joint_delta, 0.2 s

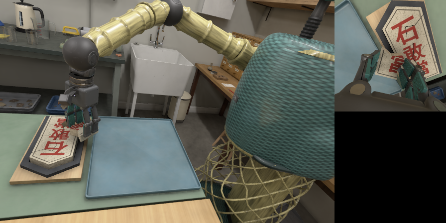R joints 108 -5 66 74 -64 -72 6, 745 283 918, 0 0 -100, 91 -42 0, 60. Torso joints 588. Camera 506 764 1306, -3 -87 -49, -98 -8 21

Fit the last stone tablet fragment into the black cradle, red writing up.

R479528515482476479280487
